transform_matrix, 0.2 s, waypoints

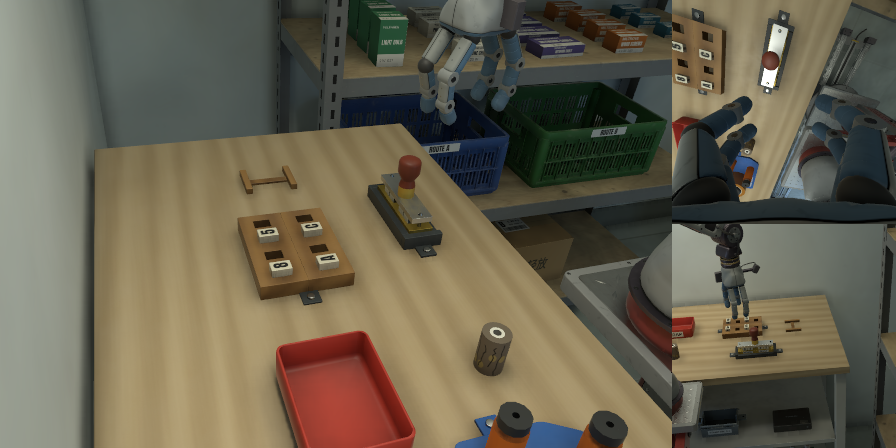R 522 -259 1005, 0 0 -100, -96 -29 0, 70, tips 18 -43 147, 18 43 147, -18 43 147, -18 -43 147. Base. Camera 913 366 1299, -29 -77 -57, -95 31 6
matrix: 0.294 -0.956 0.004 0.522 -0.956 -0.294 -0.004 -0.259 0.005 -0.003 -1.000 1.005; gripper: 0.070; thumb: 0.018 -0.043 0.147; index: 0.018 0.043 0.147; middle: -0.018 0.043 0.147; ring: -0.018 -0.043 0.147
base: 0.000 0.000 0.000

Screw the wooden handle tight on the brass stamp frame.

done
